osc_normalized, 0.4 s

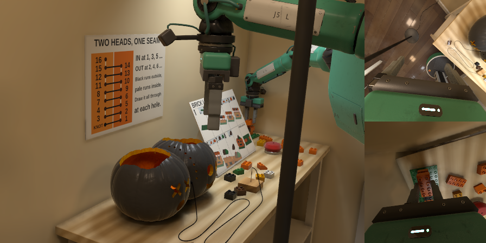R 244 -946 841, 0 1 -100, -82 57 1, 30. L 566 417 1164, 0 0 -100, 0 -100 0, 110. Base. Camera 636 1219 1345, -2 -97 -24, -100 1 5

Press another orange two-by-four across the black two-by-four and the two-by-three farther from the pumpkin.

[0.012, 0.000, -0.053, -0.010, 0.016, 0.001, 0.63, 0.000, 0.000, 0.000, 0.000, 0.000, 0.000, -1.00, 0.000, 0.000, 0.000]
